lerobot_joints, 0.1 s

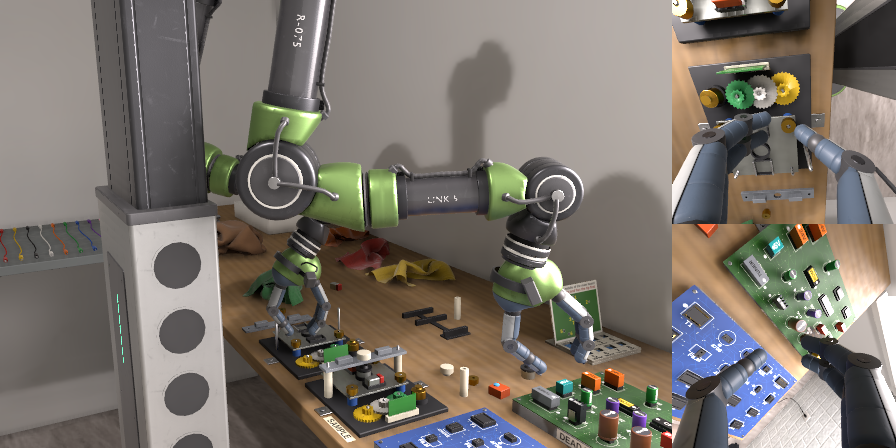R joints 31 -19 112 2 -109 2, 329 -364 948, 35 -20 -91, 76 -51 41, 37, tips 0 -28 145, 12 27 146, -12 26 146. L joints -42 -26 101 20 -109 31, 157 103 866, 1 -1 -100, -98 20 -1, 27, tips 0 20 145, 12 -22 146, -12 -25 146. Torso joints 826. Base. Camera -331 -967 1330, 46 86 -22, 88 -47 -2
{"right_j1.pos": 30.9, "right_j2.pos": -18.6, "right_j3.pos": 111.7, "right_j4.pos": 2.0, "right_j5.pos": -108.9, "right_j6.pos": 2.3, "right_grip.pos": 29, "right_thumb_x.pos": 0.0, "right_thumb_y.pos": -27.5, "right_thumb_z.pos": 145.3, "right_index_x.pos": 11.5, "right_index_y.pos": 26.8, "right_index_z.pos": 146.4, "right_middle_x.pos": -11.5, "right_middle_y.pos": 26.3, "right_middle_z.pos": 146.4, "left_j1.pos": -42.0, "left_j2.pos": -25.7, "left_j3.pos": 101.0, "left_j4.pos": 20.2, "left_j5.pos": -109.1, "left_j6.pos": 31.2, "left_grip.pos": 21, "left_thumb_x.pos": 0.0, "left_thumb_y.pos": 20.3, "left_thumb_z.pos": 144.6, "left_index_x.pos": 11.5, "left_index_y.pos": -22.4, "left_index_z.pos": 146.3, "left_middle_x.pos": -11.5, "left_middle_y.pos": -24.6, "left_middle_z.pos": 146.5, "t1.pos": 825.7, "forward.pos": 0.0, "left.pos": 0.0, "turn_left.pos": 0.0}

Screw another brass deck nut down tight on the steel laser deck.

{"right_j1.pos": 30.9, "right_j2.pos": -18.6, "right_j3.pos": 111.7, "right_j4.pos": 2.0, "right_j5.pos": -108.9, "right_j6.pos": 2.3, "right_grip.pos": 29, "right_thumb_x.pos": 0.0, "right_thumb_y.pos": -27.6, "right_thumb_z.pos": 145.1, "right_index_x.pos": 11.5, "right_index_y.pos": 27.1, "right_index_z.pos": 146.6, "right_middle_x.pos": -11.5, "right_middle_y.pos": 26.9, "right_middle_z.pos": 146.5, "left_j1.pos": -40.9, "left_j2.pos": -20.7, "left_j3.pos": 104.3, "left_j4.pos": 28.2, "left_j5.pos": -109.6, "left_j6.pos": 47.3, "left_grip.pos": 22, "left_thumb_x.pos": 0.0, "left_thumb_y.pos": 22.7, "left_thumb_z.pos": 145.0, "left_index_x.pos": 11.5, "left_index_y.pos": -21.9, "left_index_z.pos": 146.4, "left_middle_x.pos": -11.5, "left_middle_y.pos": -22.5, "left_middle_z.pos": 146.9, "t1.pos": 825.7, "forward.pos": 0.0, "left.pos": 0.1, "turn_left.pos": 0.0}
